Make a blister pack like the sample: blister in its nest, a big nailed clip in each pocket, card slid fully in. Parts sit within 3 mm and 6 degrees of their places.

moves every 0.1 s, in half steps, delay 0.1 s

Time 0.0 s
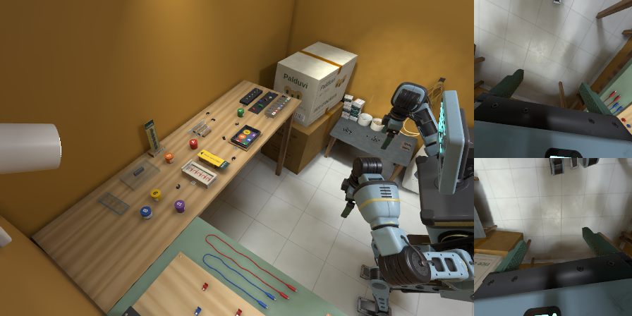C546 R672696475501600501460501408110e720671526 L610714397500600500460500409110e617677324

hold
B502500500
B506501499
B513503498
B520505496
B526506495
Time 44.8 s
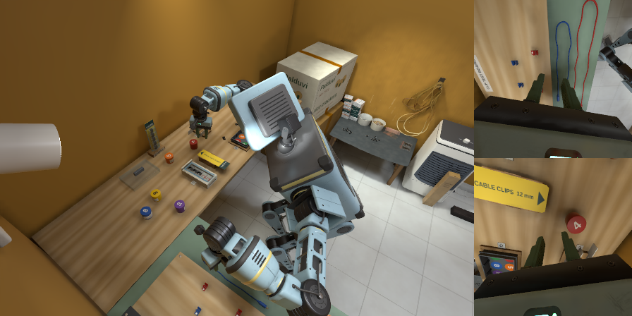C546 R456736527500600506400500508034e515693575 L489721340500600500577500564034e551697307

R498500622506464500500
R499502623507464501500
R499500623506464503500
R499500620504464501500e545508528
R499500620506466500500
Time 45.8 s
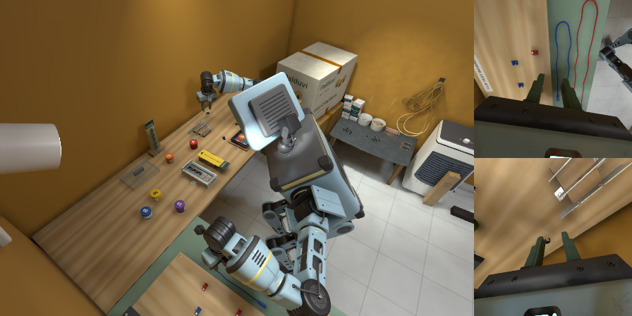C546 R457737592493599512414500448034e536701589 L489721340500600500577500564034e551697307

R499546566503486503500
R499546535501492501500
R499534513
R497516500
R499504499
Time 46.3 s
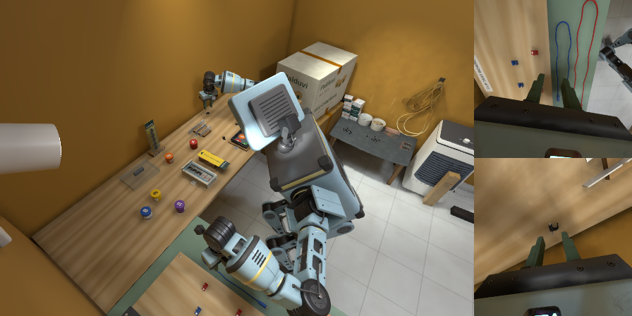C546 R456747605491599512419500441034e537704590 L489721340500600500577500564034e551697307

hold
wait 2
R499518499
R497536497500502500500e500502503
R497538497 Le497504500
R499528499500502500500
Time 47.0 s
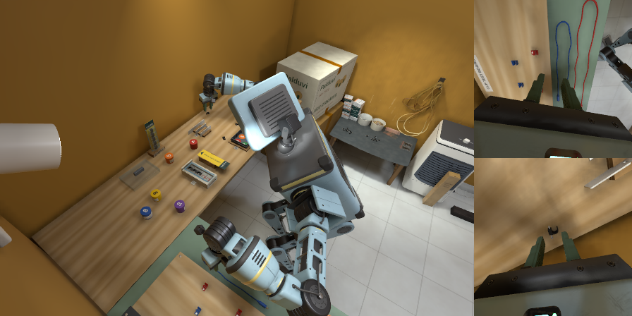C546 R456752604491599512419500442034e537705590 L489721340500600500577501564034e551697307

R500524500
R500520500
hold
R500504500
hold
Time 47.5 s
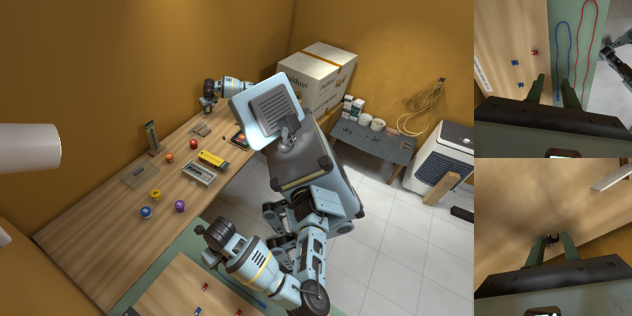C546 R456757604491599513419500442034e538706590 L489721340500600500577501564034e550698307

hold
R500500500500500500485
hold
hold
hold
R500484500
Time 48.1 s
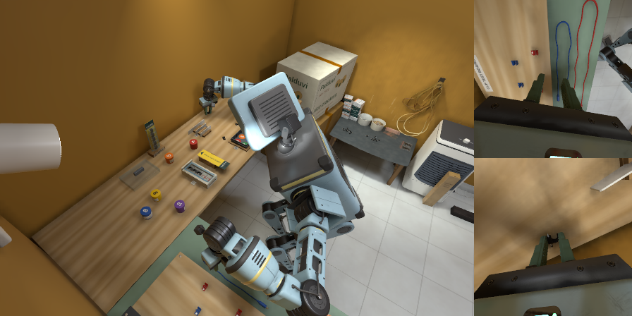C546 R456757604491599513419500442022e537706590 L489721340500600500577501564034e550698307

R500458500500502500496
R500430486500508500500
R501410465500514500500e493470493
R504418434500520500500
R505448401500524500500
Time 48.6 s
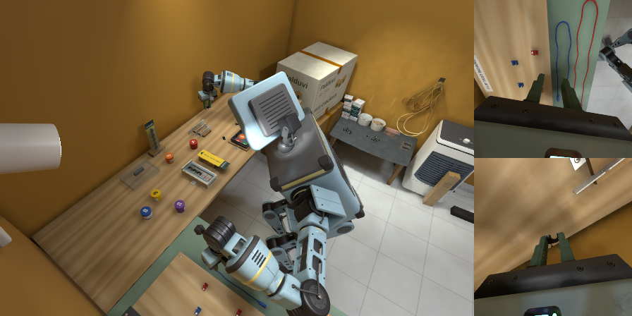C546 R456739596492599513413499450022e536701589 L489721340500600499577501564034e551697307

R505480381500528497500
R505494373499530499500
R506502371499532499500e472488483
R506504371499532499500e463482478
R506500371499534499500e453482471
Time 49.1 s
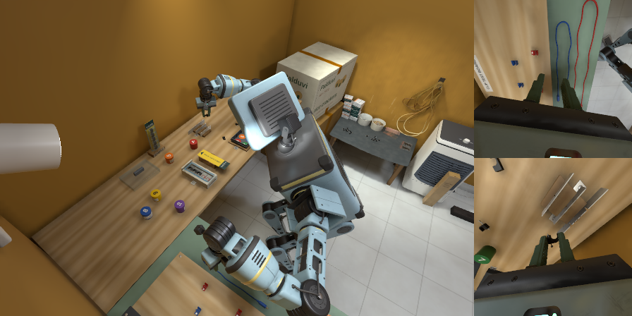C546 R458736563496599516403500476022e529698585 L489721340500600499577500564034e550698307

R506500371497536500500e449484466
R506502371499536501500e445482459
R506502371500536500500e443478452
R506502371499536499500
R505500373499536499500
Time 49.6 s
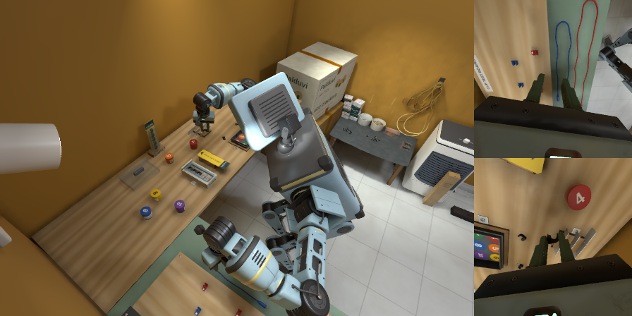C546 R459737529501599517400500509022e513693573 L489721340500600499577500564034e550698307

R506498371497536500500
R506502371497534500500
R506502371500532500500e444482417
R505502373500532500500e449480410
R506500371500530500500e454482404
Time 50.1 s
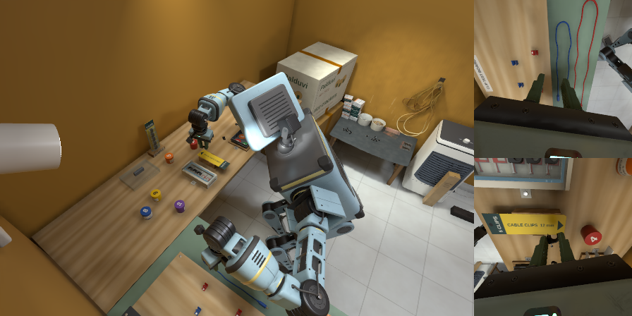C546 R460737491506599515409500541022e497688551 L489721340500600499577501564034e550698307

R508504373499528499500e460488401
R505512381497524500500
R504528397499518501500
R502536426500512500500
R501538462500506500500
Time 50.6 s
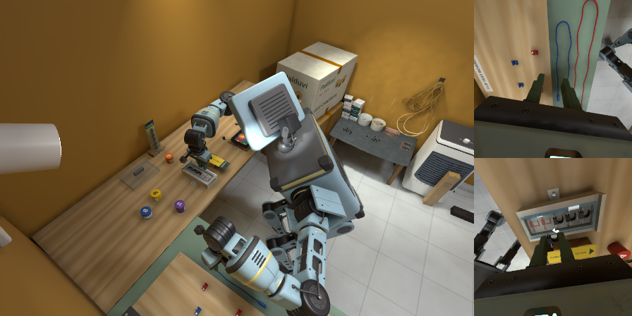C546 R461742465509599514417499556022e489688528 L489721340500600499577500564034e550698307

R501528487
R501514499
R499502501
hold
hold
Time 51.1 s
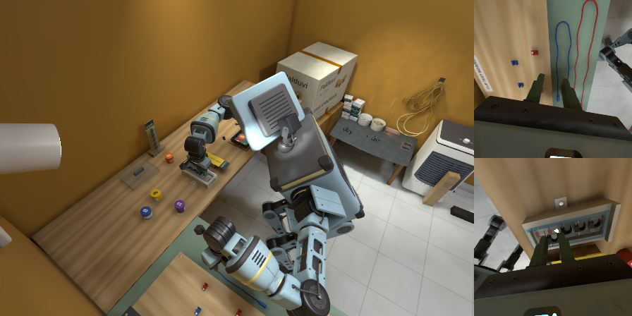C546 R461745464509599513418500557022e488690527 L489721340500600500577501564034e550698307

hold
R500502500
R500508500
R499512501
R499512501
R499510501
R500510500
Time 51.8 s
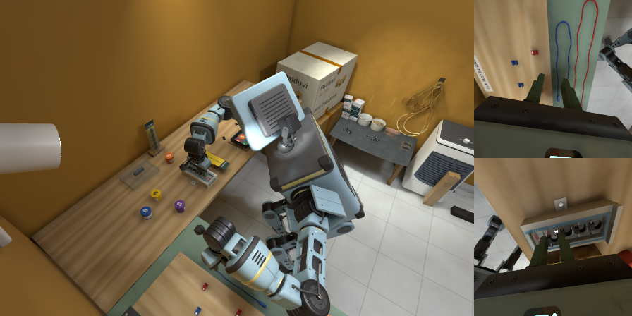C546 R461748464509599513418500557022e488692527 L489721340500600500577501564034e550698307

hold
hold
hold
R500500500500500500512
hold
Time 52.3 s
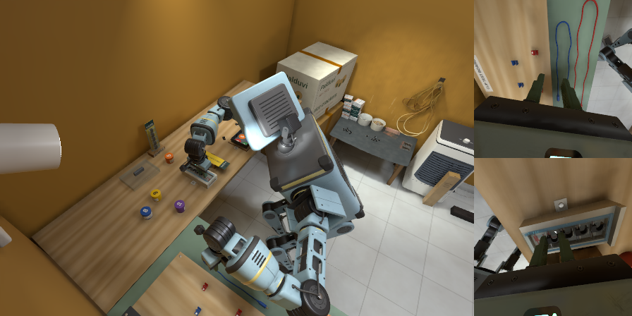C546 R461749464509599513418500557026e488692527 L489721340500600500577501564034e550698307

hold
hold
R501492501
R503470506500504500500
R507448521499510501500
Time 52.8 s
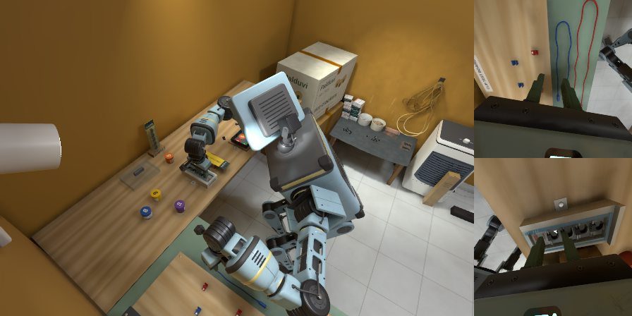C546 R461744465509599513419499558034e488691527 L489721340500600500577500564034e550698307

R519442549499522501500
R530450580499534501500
R539472600497544500500e544482609
R542490609497550503500
R543500613497554503500
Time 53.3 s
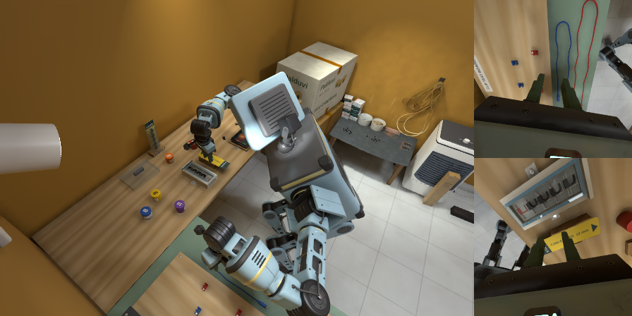C546 R470736485510599508441499581034e498685550 L489721340500600500577500564034e550698307

R543500613497558503500
R542500614499560501500
R540500613500562503500e590516597
R540500613500564503500e597522590
R540500613500564503500e601528580
